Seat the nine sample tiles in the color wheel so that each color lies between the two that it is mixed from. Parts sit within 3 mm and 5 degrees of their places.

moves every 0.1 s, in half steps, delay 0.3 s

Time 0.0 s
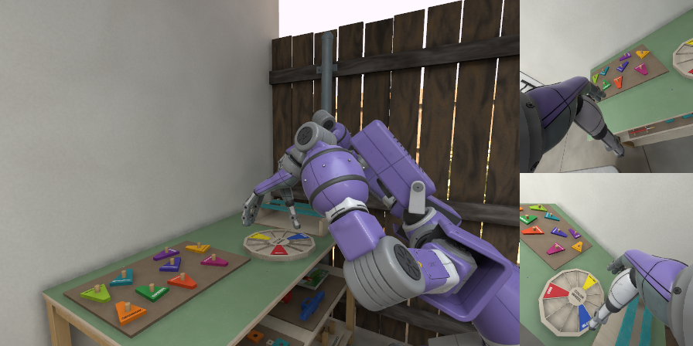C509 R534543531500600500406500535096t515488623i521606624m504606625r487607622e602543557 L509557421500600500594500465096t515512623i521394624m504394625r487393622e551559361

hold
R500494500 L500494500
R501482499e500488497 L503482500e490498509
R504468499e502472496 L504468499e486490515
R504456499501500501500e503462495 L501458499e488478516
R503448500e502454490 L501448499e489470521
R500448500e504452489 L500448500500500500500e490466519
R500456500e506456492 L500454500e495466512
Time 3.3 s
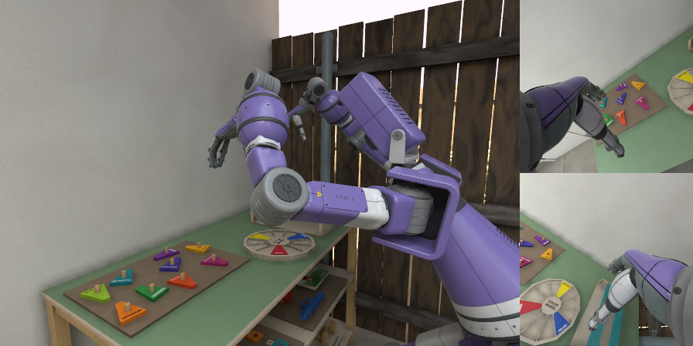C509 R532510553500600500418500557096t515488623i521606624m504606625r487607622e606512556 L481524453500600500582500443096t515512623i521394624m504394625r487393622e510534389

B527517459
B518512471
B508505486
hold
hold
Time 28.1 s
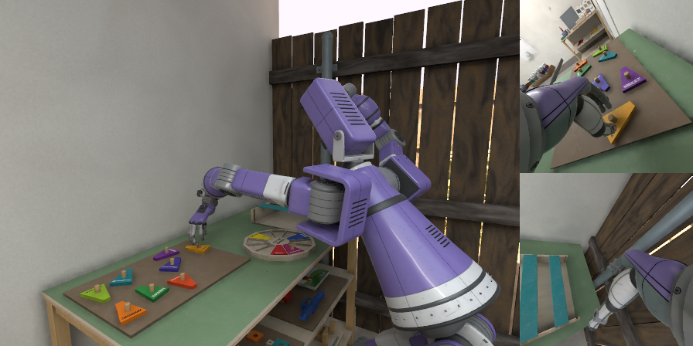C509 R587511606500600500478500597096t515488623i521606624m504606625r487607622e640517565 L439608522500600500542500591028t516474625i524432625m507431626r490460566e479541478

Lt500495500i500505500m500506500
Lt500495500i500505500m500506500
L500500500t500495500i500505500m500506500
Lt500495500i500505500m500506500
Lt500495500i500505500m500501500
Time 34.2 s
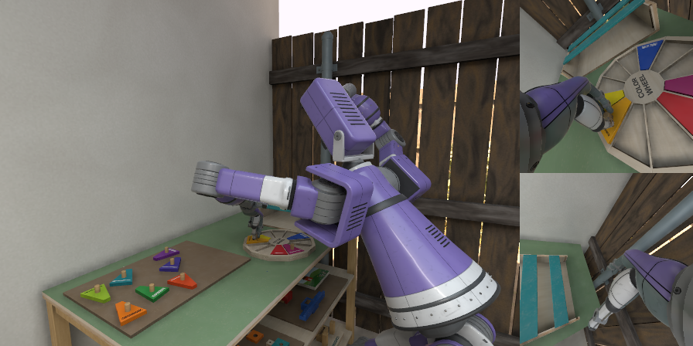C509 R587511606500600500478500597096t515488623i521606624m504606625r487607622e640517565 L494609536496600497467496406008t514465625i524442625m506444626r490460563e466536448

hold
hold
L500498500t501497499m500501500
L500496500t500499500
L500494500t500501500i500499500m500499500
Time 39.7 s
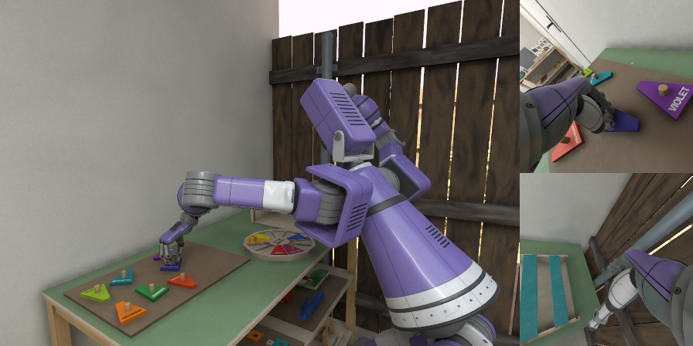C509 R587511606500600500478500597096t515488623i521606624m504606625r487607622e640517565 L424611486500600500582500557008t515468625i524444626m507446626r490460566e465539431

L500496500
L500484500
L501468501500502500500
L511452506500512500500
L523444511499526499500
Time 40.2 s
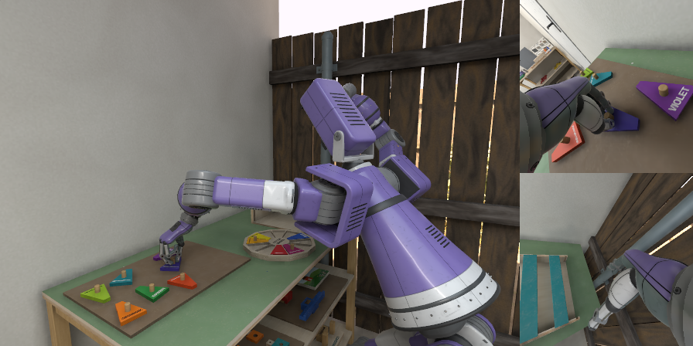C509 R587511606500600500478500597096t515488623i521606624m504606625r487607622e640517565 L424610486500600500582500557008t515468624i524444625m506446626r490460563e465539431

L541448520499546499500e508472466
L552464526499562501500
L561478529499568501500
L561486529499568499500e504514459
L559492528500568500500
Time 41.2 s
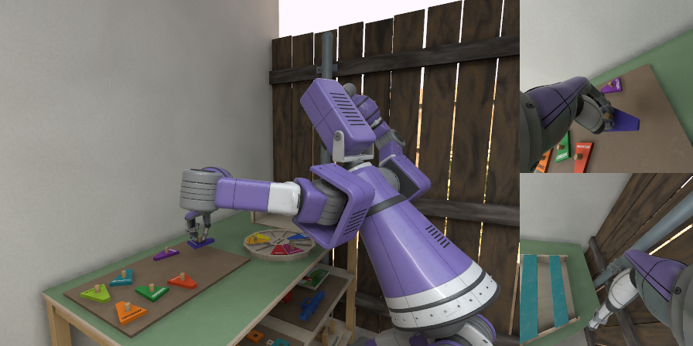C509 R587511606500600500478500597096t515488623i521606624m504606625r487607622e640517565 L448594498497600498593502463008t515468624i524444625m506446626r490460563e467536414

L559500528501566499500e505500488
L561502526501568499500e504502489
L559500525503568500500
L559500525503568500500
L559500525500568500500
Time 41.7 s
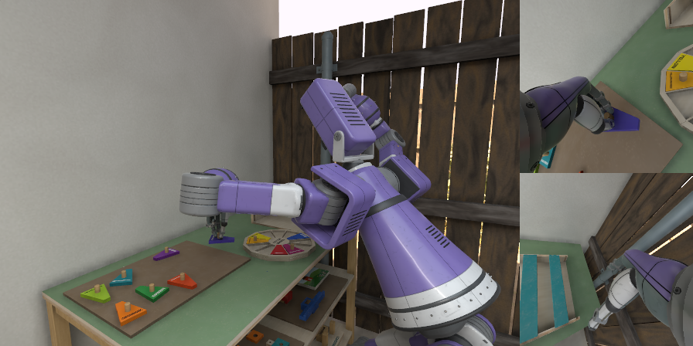C509 R587511606500600500478500597096t515488623i521606624m504606625r487607622e640518565 L463594504496600500558502418008t515468624i524444625m506446626r490460563e468536410

L561500526500568500500
L561502526503570500500e494490529
L559502525503570500500
L559500525501570499500
L559500525501568499500
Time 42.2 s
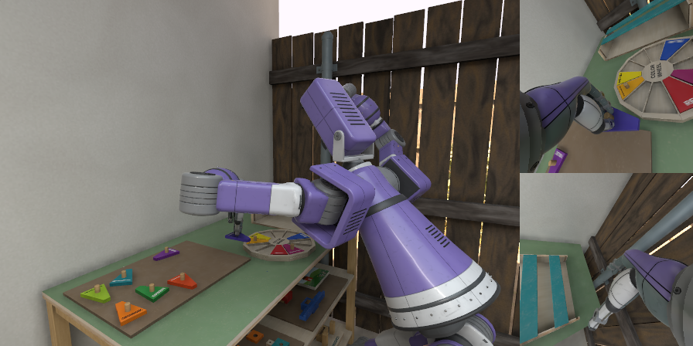C509 R587511606500600500478500597096t515488623i521606624m504606625r487607622e640517565 L480594511496600504497503400008t515468624i524444625m506446626r490460563e468536411

L562500525501570499500
L561500524501568499500
L561500524503568500500e494512569
L561500524503570500500e498510579
L561500524501570499500e502510584
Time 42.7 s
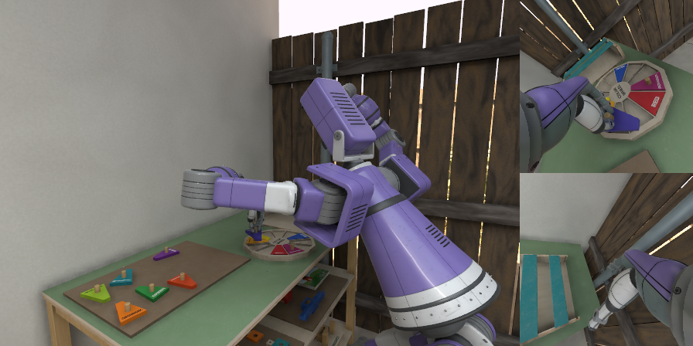C509 R587511606500600500478500597096t515488623i521606624m504606625r487607622e640517565 L497594517499600507437505422008t515468624i524444625m506446626r490460563e465537424

L559500525501568499500
L561500524501568499500
L562502522503568497500
L561502524503568497500e528510595
L561502524501568499500e538506600
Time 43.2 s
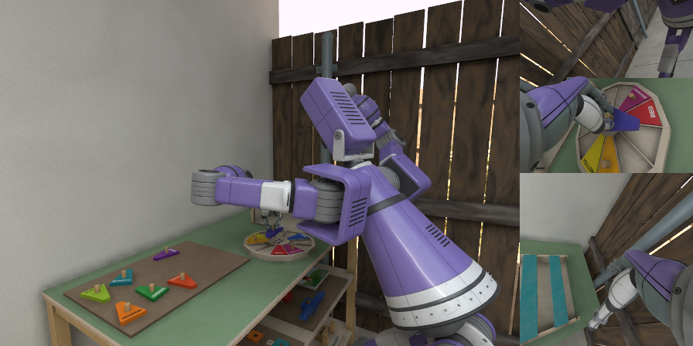C509 R587511606500600500478500597096t515488623i521606624m504606625r487607622e640517565 L513594524505600508403506476008t515468624i524444625m506446626r490460563e465540445

L560502522503568500500e545506596
L561506521501568499500e554510594
L562510522501568499500e564510593
L562514522501566499500e571512589
L550518517500554500500e564512569
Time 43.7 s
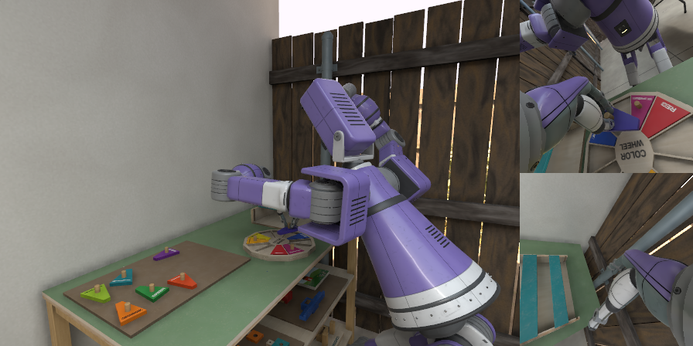C509 R587510606500600500478500597096t515488623i521606624m504606625r487607622e640517565 L532595530511599504411508546008t515468624i524444625m506446626r490460563e477544477

L538524512500540500500e551514548
L521526508500522500500
L507526502500508500500
L500518500
L500508500501500501500
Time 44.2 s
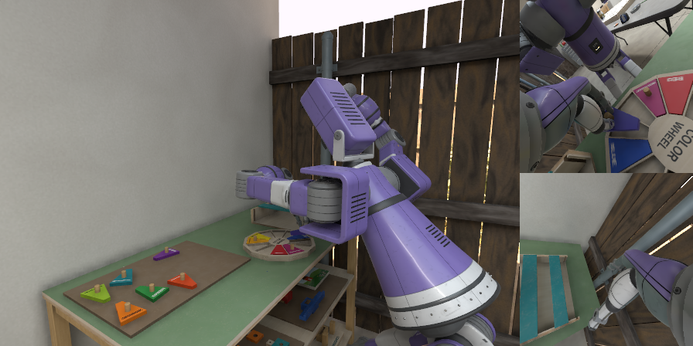C509 R587510606500600500478500597096t515488623i521606624m504606625r487607622e640517565 L544599534513599499439509579008t515468624i524444625m506446626r490460563e491547492

hold
L500500500
hold
hold
L497502500499500499500
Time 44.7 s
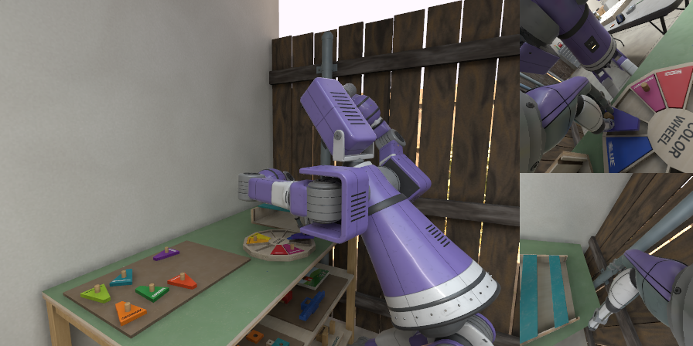C509 R587511606500600500478500597096t515488623i521606624m504606625r487607622e640517565 L544603534513599499440508580008t515468624i524444625m506446626r490460563e493549493

L496504501497502497500
L496504501498504494500
L499504501498504494500
L499508501
L499512501
L499514499
L497514500
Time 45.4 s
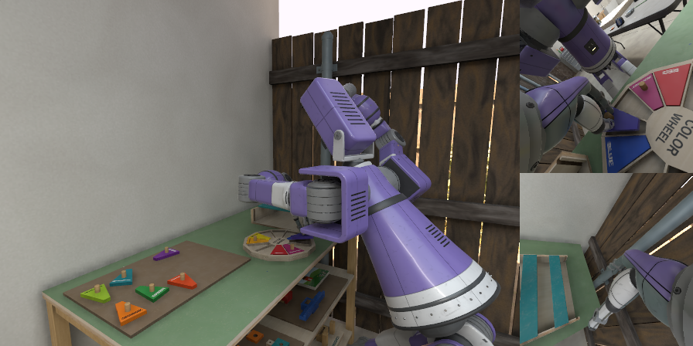C509 R587511606500600500478500597096t515488623i521606624m504606625r487607622e640517565 L543604534517599497443512581008t515468624i524444625m506446626r490460563e493551494

L494510500
L493506501
L493502501
L494502500500500503500
L500506500501500510500
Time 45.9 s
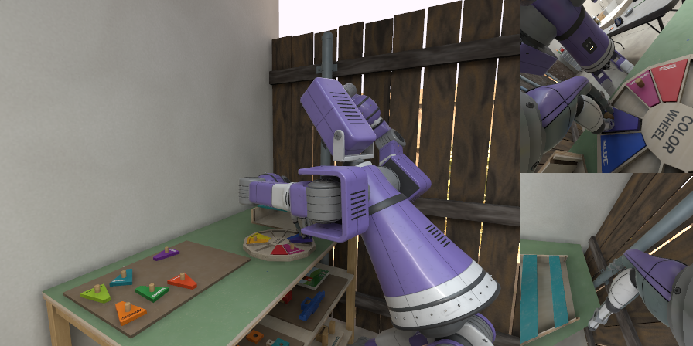C509 R587511606500600500478500597096t515488623i521606624m504606625r487607622e640517565 L543607534516599497443512581008t515468624i524444625m506446626r490460563e493553494

L506510500500500516500
L506510500500500516500
L504508499501500513500e509486510
L503504500
hold
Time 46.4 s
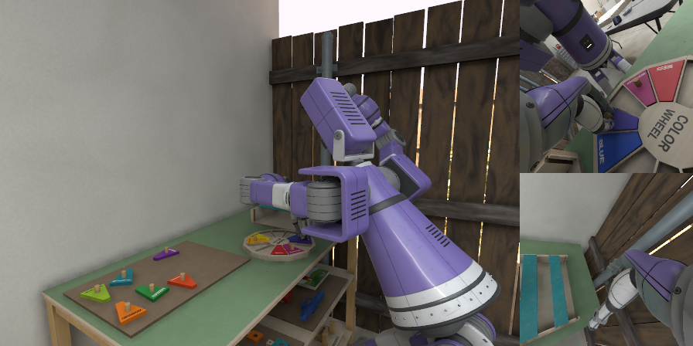C509 R587511606500600500478500597096t515488623i521606624m504606625r487607622e640517565 L542609534509600497442508581008t515467624i524444625m506445626r490460563e495552495

L500500500
hold
Lt500498500i500501500
L500498500t500499500m500501500
L500496500t500501500i500499500m500499500
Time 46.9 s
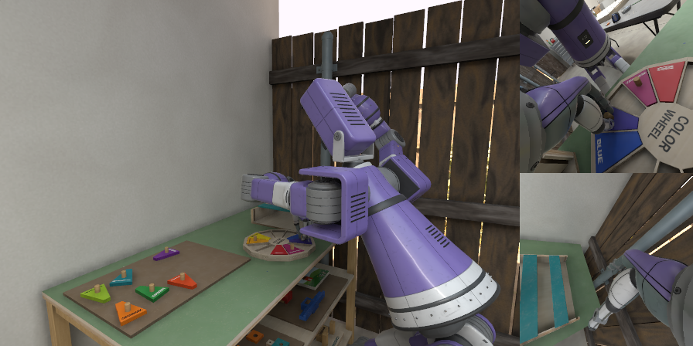C509 R587510606500600500478500597096t515488623i521606624m504606625r487607622e640517565 L543609534505600497442505581008t515467624i524444625m506445626r490460563e495550496

L500494500t500501500m500498500
L500494500t500502500i500497500m500497500
L500486500t500503500i500497500m500497500
L496476498499498501500t500506500i500493500m500493500
L485462489499492501500t500510500i500488500m500486500r500500502
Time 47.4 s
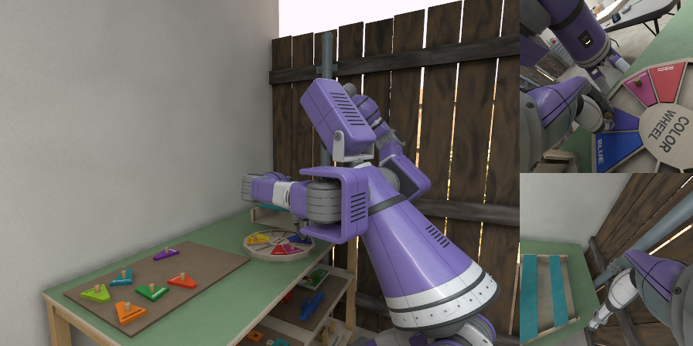C509 R587511606500600500478500597096t515488623i521606624m504606625r487607622e640517565 L543609534505600497442505581011t515469624i524443626m506444626r490460563e495550496

L470454476500482500500t500511500i500487500m500485500
L442460455501466501500t501507500r500500502e426470429
L417474440501452501500t501502500e410472398
L406486431500446500500r500500501e411488378
L407494428500444500500t500499500e424492369
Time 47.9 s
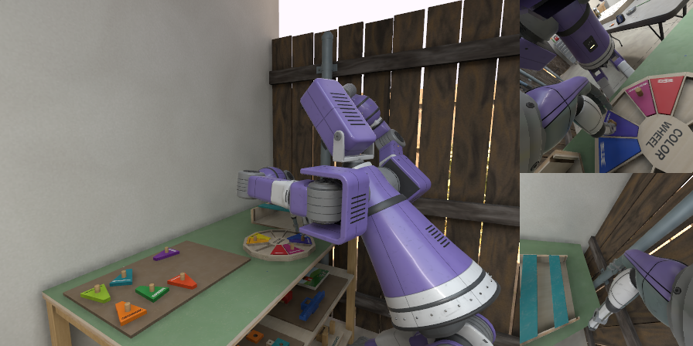C509 R587511606500600500478500597096t515488623i521606624m504606625r487607622e640517565 L539601532504600497436505577032t514478625i524431626m507431626r490460565e490546492

L405498429500444500500e438496360
L405498429499446501500e456500366
L407500428499446501500e470504364
L408500429499446501500e484500364
L405500429499444501500e497502369
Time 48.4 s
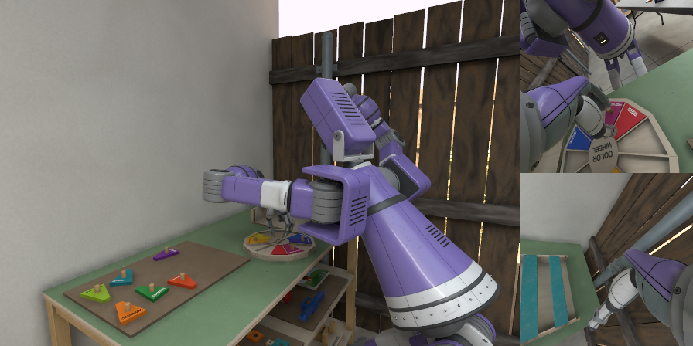C509 R587511606500600500478500597096t515488623i521606624m504606625r487607622e640518565 L512597512503600501405503533039t515480625i524427626m507426626r490460566e466542451

L405500429499446501500e507504381
L406500431499446501500e517508389
L409498431499446501500e523508399
L404500428499444501500
L404502428499444501500
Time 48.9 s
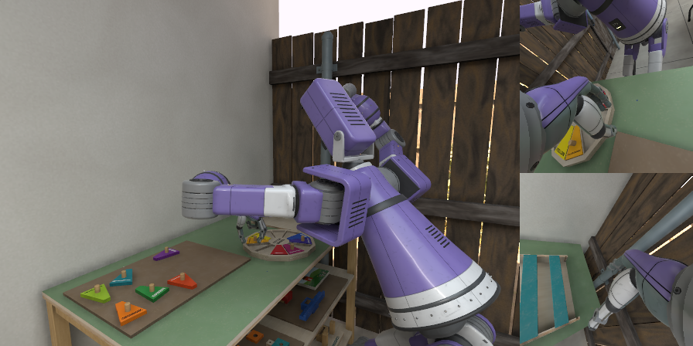C509 R587511606500600500478500597096t515488623i521606624m504606625r487607622e640518565 L489597495502600501401502486039t515480625i524427626m507426626r490460566e465543422

L406500431499446501500
L408500432499446501500
L406504431499446501500
L411508432497448503500
L426512443497456503500
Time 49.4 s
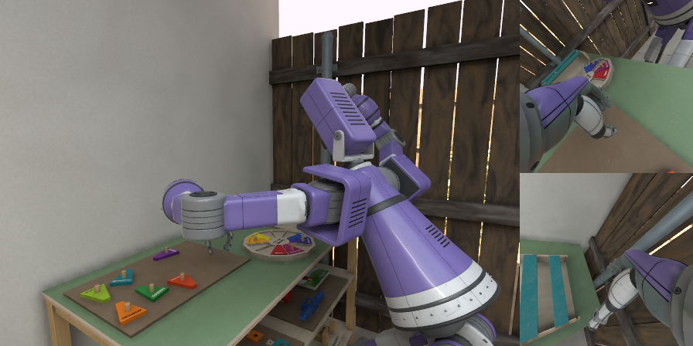C509 R587511606500600500478500597096t515488623i521606624m504606625r487607622e640517565 L463597476501600501421502438039t515480625i524427626m507426626r490460566e473546397

L446516460499468501500
L470522478499484501500
L486522491499492501500
L496516498
L500508500500500500500
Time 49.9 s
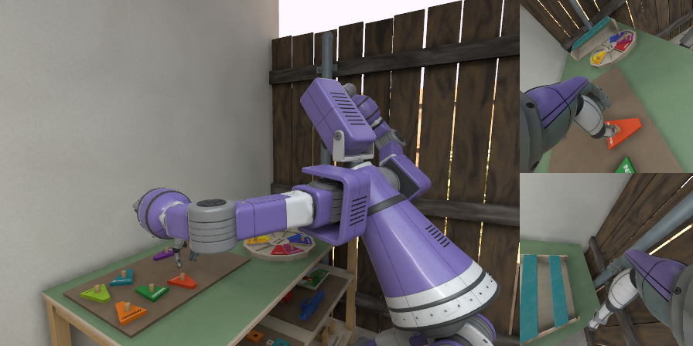C509 R587510606500600500478500597096t515488623i521606624m504606625r487607622e640517565 L442599460500600500454500411039t515480625i524427626m507426626r490460566e478548388

hold
hold
hold
L500514503t500495500i500506500m500506500
L500528506
L500532503t500495500i500506500m500506500
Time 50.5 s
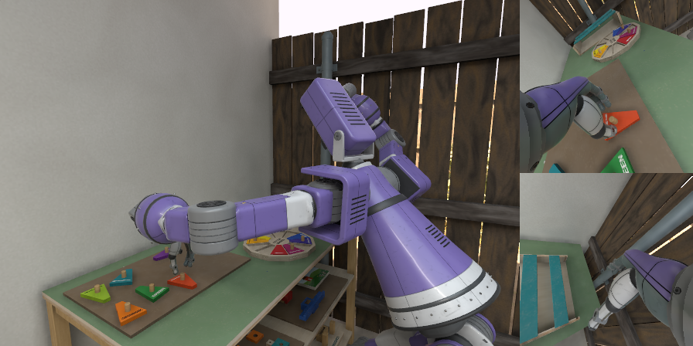C509 R587511606500600500478500597096t515488623i521606624m504606625r487607622e640517565 L440603458500600500458500409039t515480625i524427626m507426626r490460566e479548387

L500526500t500495500i500506500m500506500
L500518500t500496500i500506500m500506500
L500512500t500495500i500506500m500506500
Lt500495500i500506500m500506500
Lt500495500i500506500m500506500
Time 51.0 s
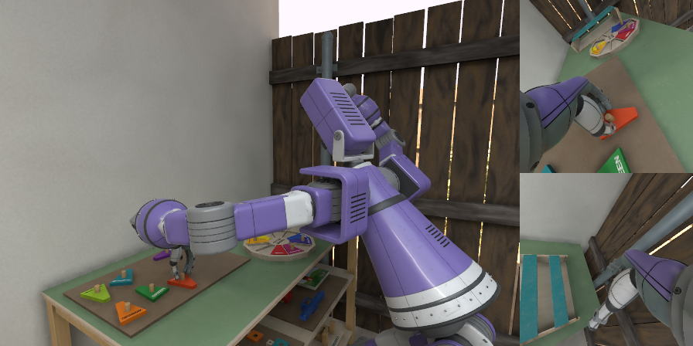C509 R587511606500600500478500597096t515488623i521606624m504606625r487607622e640517565 L440609459500600500457500410026t515474625i524434626m506433626r490460566e478549388

Lt500495500i500506500m500507500
Lt500495499i500507499m500507499
Lt499500500i500507500m500502499
Lt500497499i500501499m500502498r500500499
Lr500500498
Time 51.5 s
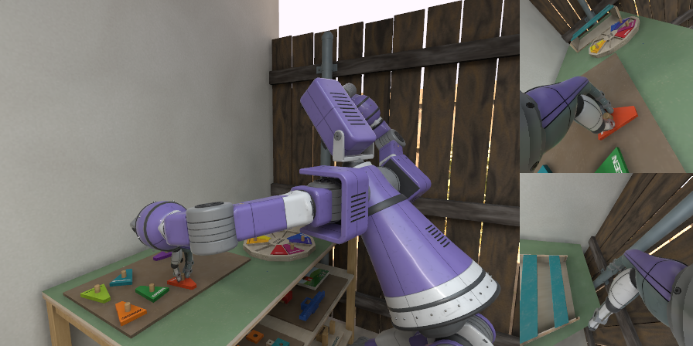C509 R587511606500600500478500597096t515488623i521606624m504606625r487607622e640517565 L440610459500600500458500409010t515467625i524443626m507442626r490460566e478549389

hold
hold
hold
L500484500
L500468503
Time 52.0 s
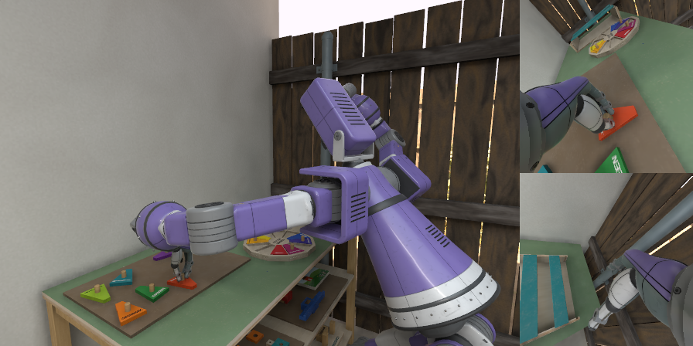C509 R587511606500600500478500597096t515488623i521606624m504606625r487607622e640517565 L440610459500600500457500409008t516467625i524445625m507443626r490460564e478549389

L500454516501494501500
L504444534501486501500
L509448567501472501500
L515462596501460501500
Re501500499 L522476609501452501500e481486527
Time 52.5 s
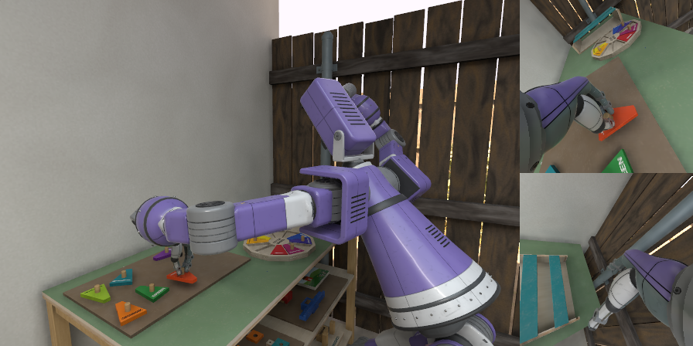C509 R587511606500600500478500597096t515488623i521606624m504606625r487607622e640517565 L440604460499600500459500409008t516467625i524445625m507443626r490460564e478548388

L531484611503446503500
L543490603502444506500
L554496597501444504500
L564498588501444504500
L569500575501444504500
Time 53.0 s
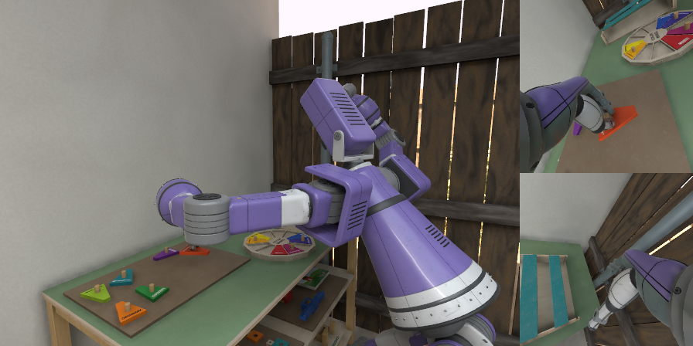C509 R587511606500600500478500597096t515488623i521606624m504606625r487607622e640517565 L445595485498600500496500400008t516467625i524445625m507443626r490460564e474545394

L581502564501442504500
L594500558501440504500
L605500549500438506500e476476633
L611502535498440504500e490476648
L616508523497442503500e503484657
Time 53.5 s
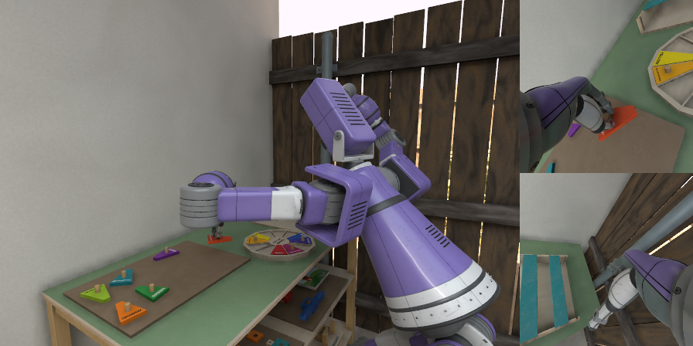C509 R587510606500600500478500597096t515488623i521606624m504606625r487607622e640517565 L463595506494600497546500411008t516467625i524445625m507443626r490460564e467542411

L620514512497446503500e520488661
Re501498499 L605520504497454503500e535480642
Re500502500 L578526498497466500500e539470607
L547528496497480500500e530476567
L519526497e521486535
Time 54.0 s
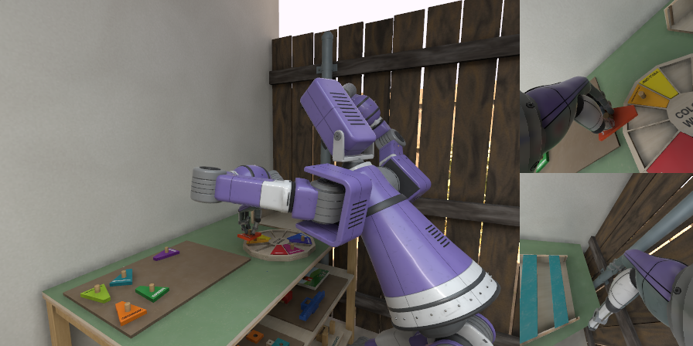C509 R587510606500600500478500597096t515488623i521606624m504606625r487607622e640517565 L493596515493600493585503448008t516467625i524445625m507443626r490460564e467537450

L504522499e512492516
L500512500499498499500e505488506
Le501490501
hold
hold
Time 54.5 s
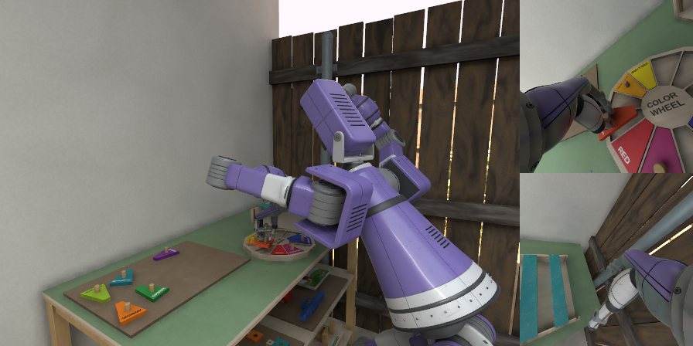C509 R587511606500600500478500597096t515488623i521606624m504606625r487607622e640518565 L504603514493599491593503463008t516467625i524445625m507443626r490460564e473533467

hold
hold
L500508500499504499500
L500516500497506497500
L500518500
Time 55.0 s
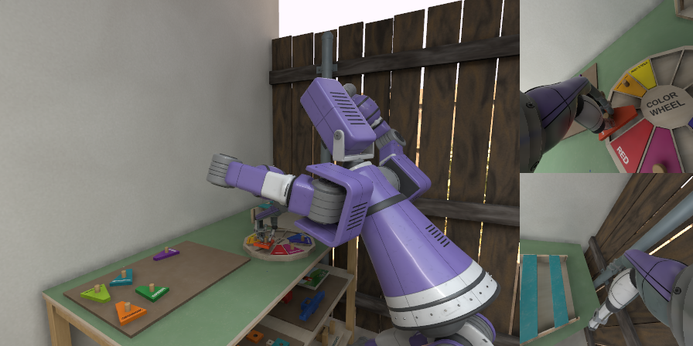C509 R587511606500600500478500597096t515488623i521606624m504606625r487607622e640517565 L504603514494599491593503463008t516467625i524445625m507443626r490460564e474531467

L501516501500502500500
L504510504
L505506506
L504502507
L501502504501500499500
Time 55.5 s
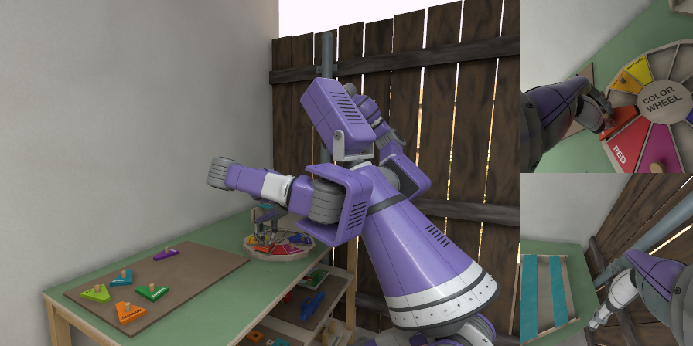C509 R587511606500600500478500597096t515488623i521606624m504606625r487607622e640517565 L505607514495599490592501460008t516467625i524445625m507443626r490460564e473534467

L499506499509500495500
L498510494515500492500
L498510494512500492500e486504475
L499508496509500492500
L500504497
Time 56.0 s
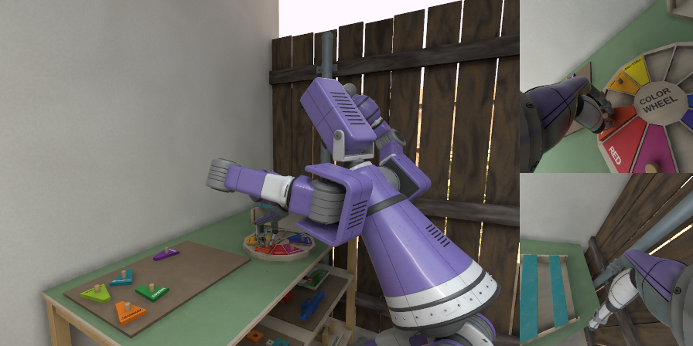C509 R587511606500600500478500597096t515488623i521606624m504606625r487607622e640517565 L505608515497600494592500460008t516467624i524445625m507443626r490460564e473535467

hold
hold
L500500500
Lm500502500r500500499
L500498500t500499500m500501500
